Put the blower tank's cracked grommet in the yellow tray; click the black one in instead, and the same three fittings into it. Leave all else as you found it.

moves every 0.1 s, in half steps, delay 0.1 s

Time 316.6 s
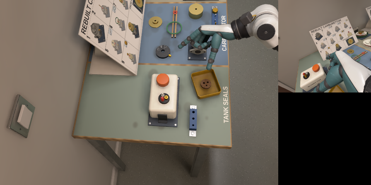C564 R523696373441558444431500572071t515488623i515605624m506544574r490540566l479539559e618692322

hold
hold
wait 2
R503498495
hold
hold
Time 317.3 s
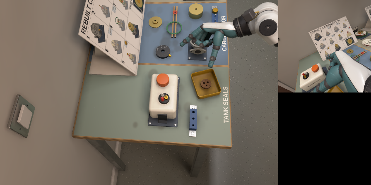C564 R524696374441557443431500572071t515488623i515605624m506544574r490540566l479539559e618693322

hold
hold
hold
hold
hold
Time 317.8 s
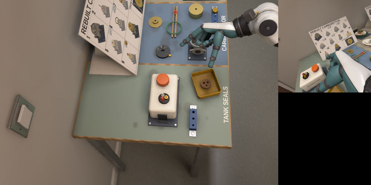C564 R524696374441558443431500572071t515488623i515605624m506544574r490540566l479539559e618693322

hold
hold
hold
hold
hold
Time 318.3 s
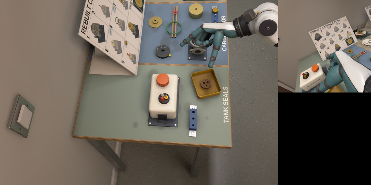C564 R524696374441558443431500572071t515488623i515605624m506544574r490540566l479539559e618693322

done
